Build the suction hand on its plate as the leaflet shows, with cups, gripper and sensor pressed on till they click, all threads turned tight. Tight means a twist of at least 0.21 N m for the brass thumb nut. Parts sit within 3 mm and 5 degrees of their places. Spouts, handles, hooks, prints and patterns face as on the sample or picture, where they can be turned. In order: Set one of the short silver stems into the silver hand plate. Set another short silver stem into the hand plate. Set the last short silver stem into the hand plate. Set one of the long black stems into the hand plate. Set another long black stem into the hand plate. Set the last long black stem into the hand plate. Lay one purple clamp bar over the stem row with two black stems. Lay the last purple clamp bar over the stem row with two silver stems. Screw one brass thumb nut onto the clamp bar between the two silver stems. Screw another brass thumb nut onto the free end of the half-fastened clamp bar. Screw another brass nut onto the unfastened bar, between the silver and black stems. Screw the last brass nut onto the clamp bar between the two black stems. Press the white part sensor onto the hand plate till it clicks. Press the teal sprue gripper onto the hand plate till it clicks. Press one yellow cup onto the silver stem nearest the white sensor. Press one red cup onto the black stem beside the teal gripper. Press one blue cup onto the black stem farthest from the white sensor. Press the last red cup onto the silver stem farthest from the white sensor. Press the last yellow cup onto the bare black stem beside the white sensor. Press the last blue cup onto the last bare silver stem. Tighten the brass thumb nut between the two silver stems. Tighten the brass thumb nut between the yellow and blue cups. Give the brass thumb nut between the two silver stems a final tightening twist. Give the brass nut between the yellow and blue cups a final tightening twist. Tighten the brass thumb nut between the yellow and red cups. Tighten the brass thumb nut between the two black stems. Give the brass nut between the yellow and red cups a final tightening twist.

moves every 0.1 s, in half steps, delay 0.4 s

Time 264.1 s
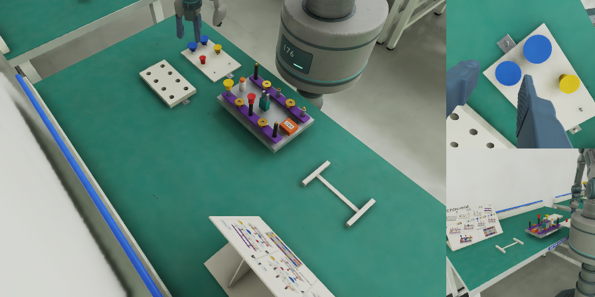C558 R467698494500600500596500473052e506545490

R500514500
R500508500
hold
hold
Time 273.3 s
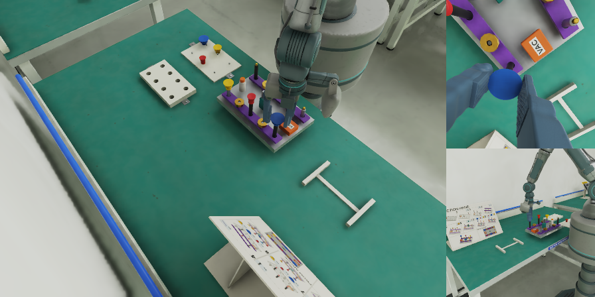C558 R535679379501600499596499473037e556534426

hold
hold
hold
hold
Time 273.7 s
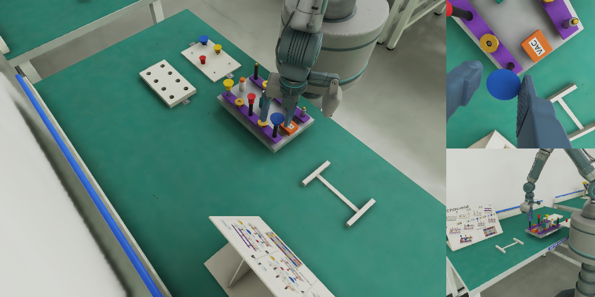C558 R535679379500600500596500473049e556534426

hold
R501486504
R501474504
R499460506500498500500
R496458511500496500500
R486462526500488500500
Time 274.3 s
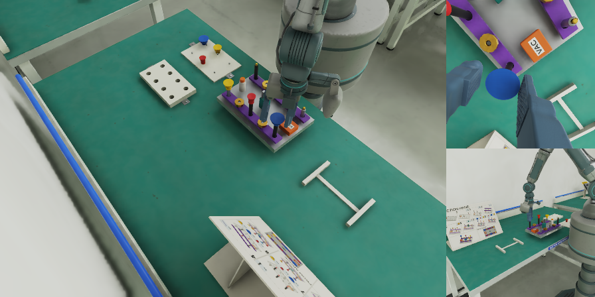C558 R535679379500600500596500473049e556534425

R474474544500480500488
R459486567500472500500
R449494582500466500500
R441502596500464500500
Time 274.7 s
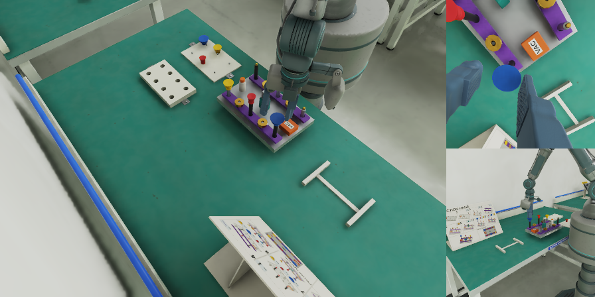C558 R535672380500600500597500475049e558530430

R438508602502464502500
R438512604502468502500
R438514602502470502500
R438518604500472502500
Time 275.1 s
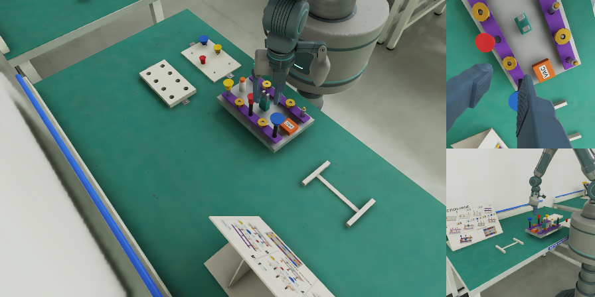C558 R527669393500600499600500495037e555526438

R438522602500472502500
R438522602502472502500
R438524602502472502500
R438524602502474502500
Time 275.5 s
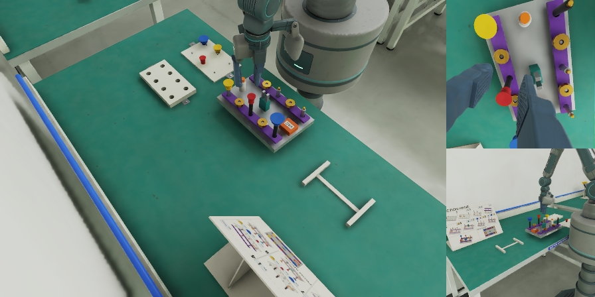C558 R514672414501600499598500518037e548525447

R438526602502474502500
R438526600503472504500
R438530600503472504500
R440530600502470502500
